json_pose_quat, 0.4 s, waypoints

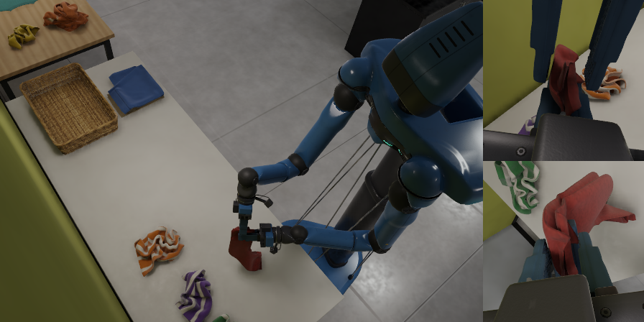R 542 45 1112, 16 49 -86, -28 -81 -51, 33. L 551 60 1083, 96 -28 -8, -28 -81 -52, 9. Base. Camera 845 631 2554, -22 -51 -83, -95 29 8
{"right": {"position": [0.542, 0.045, 1.112], "rotation": [0.263, -0.950, 0.160, -0.040], "gripper": 0.033}, "left": {"position": [0.551, 0.060, 1.083], "rotation": [0.088, -0.674, 0.296, -0.672], "gripper": 0.009}, "base": [0.000, 0.000, 0.000]}

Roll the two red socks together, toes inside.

{"right": {"position": [0.536, 0.017, 1.143], "rotation": [0.264, -0.950, 0.159, -0.041], "gripper": 0.053}, "left": {"gripper": 0.000}}
